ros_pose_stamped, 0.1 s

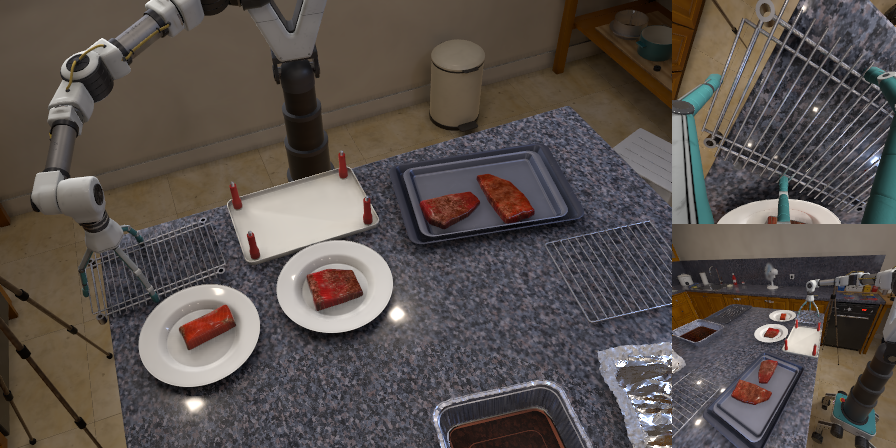R 593 -511 -2, -1 3 -100, -21 98 3, 175, tips 0 -98 198, 99 57 188, -99 56 188. Base. Camera 1707 -80 1258, -68 6 -73, 16 98 -7
pose: {position: {x: 0.5932, y: -0.5111, z: -0.0018}, orientation: {x: 0.107, y: -0.994, z: -0.014, w: 0.003}}
gripper: {position: 0.1749}
thumb: {thumb_x: 0.0000, thumb_y: -0.0985, thumb_z: 0.1980}
index: {index_x: 0.0993, index_y: 0.0565, index_z: 0.1878}
middle: {middle_x: -0.0990, middle_y: 0.0561, middle_z: 0.1883}
base: {forward: 0.0000, left: 0.0000, turn_left: 0.000}

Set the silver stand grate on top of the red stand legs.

pose: {position: {x: 0.5927, y: -0.5089, z: 0.0064}, orientation: {x: 0.107, y: -0.994, z: 0.004, w: 0.001}}
thumb: {thumb_x: 0.0000, thumb_y: -0.0877, thumb_z: 0.2017}
index: {index_x: 0.0810, index_y: 0.0468, index_z: 0.1962}
middle: {middle_x: -0.0810, middle_y: 0.0471, middle_z: 0.1963}
